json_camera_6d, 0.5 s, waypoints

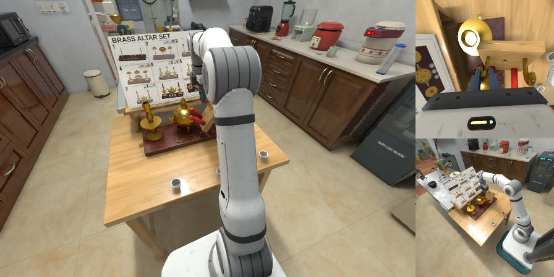R -22 -181 738, 6 75 66, 33 61 -72, 16. Base. Head -23 43. Camera 550, 0 -73 -68
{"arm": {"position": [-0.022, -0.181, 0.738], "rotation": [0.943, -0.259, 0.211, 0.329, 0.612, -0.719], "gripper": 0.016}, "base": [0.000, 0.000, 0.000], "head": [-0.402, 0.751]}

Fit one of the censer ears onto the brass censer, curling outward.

{"arm": {"position": [-0.037, -0.177, 0.756], "rotation": [0.928, -0.277, 0.249, 0.371, 0.633, -0.679], "gripper": 0.000}, "base": [0.000, 0.000, 0.000], "head": [-0.402, 0.751]}
